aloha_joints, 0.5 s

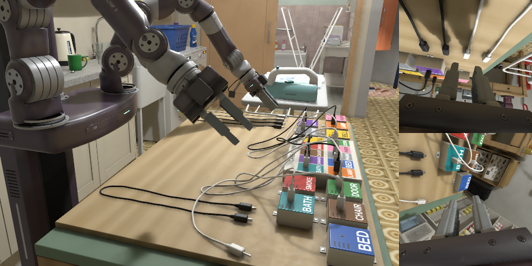R joints 11 -3 48 88 -37 -7 94, 583 -272 189, 79 -8 -61, 58 45 68, 26. L joints 32 27 32 86 -77 -23 52, 566 405 71, 70 0 -71, 0 100 0, 26. Torso joints 677. Base. Camera 701 -860 390, -30 90 -32, 95 32 0
[0.558, 0.477, 0.551, 1.509, -1.339, -0.398, 0.902, 0.27, 0.190, -0.047, 0.840, 1.528, -0.651, -0.115, 1.637, 0.27, 0.677, 0.000, 0.000, 0.000]

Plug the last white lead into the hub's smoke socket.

[0.558, 0.477, 0.551, 1.509, -1.339, -0.397, 0.903, 0.27, 0.388, 0.071, 0.431, 1.870, -1.385, -0.143, 1.338, 0.27, 0.677, 0.000, 0.000, 0.000]
